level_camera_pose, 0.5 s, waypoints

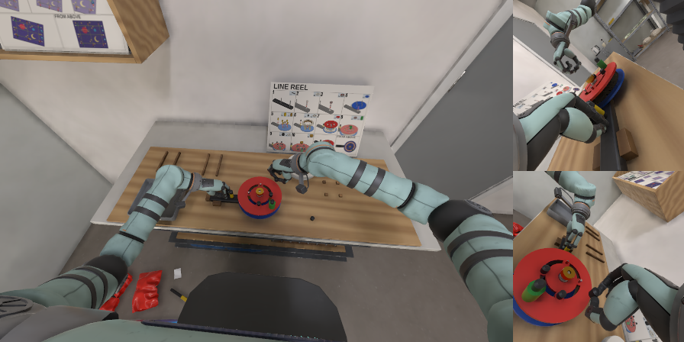R 69 532 377, -7 100 5, -79 -8 61, 1, tips 16 29 90, 15 47 92, 6 37 55. L -126 618 360, 28 96 6, -94 29 -17, 0, tips 12 -40 102, 18 -43 106, 3 -42 104. Base. Camera 658, 0 79 61, 100 0 0
R517633344493600505421492561001t500500500i500500500m500500500 L469655340528596506406529483000t500500500i500500500m500500500 B500500500

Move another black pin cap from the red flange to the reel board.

R545636337492600506420490560000t500505498i501495498m500501498 L469658340527596505405528483000t501496499i499508497m500504499
